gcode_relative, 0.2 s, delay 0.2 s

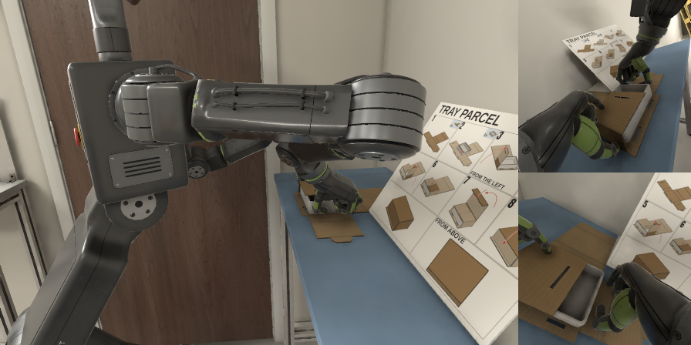R 432 -192 12, 11 23 -97, 88 -48 -1, 23, tips 17 20 108, 17 72 108, 6 44 74, -10 40 66, -21 39 60. L 493 -42 35, -9 -44 -89, -36 85 -38, 48, tips 14 -4 124, 16 -91 124, 6 -44 75, -10 -41 66, -22 -39 60. Base. Camera -73 -726 354, 46 83 -30, 86 -50 -5

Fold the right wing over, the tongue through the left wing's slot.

T1 G91 G1 X-20.2 Y-18.3 Z1.6 A-1.6 B3.5 C-10.8 S21.9
T2 G91 G1 X-0.2 Y-0.3 Z0.1 A0.0 B0.0 C0.0 S44.1
T2 M100 (index) 0.0 1.2 0.0
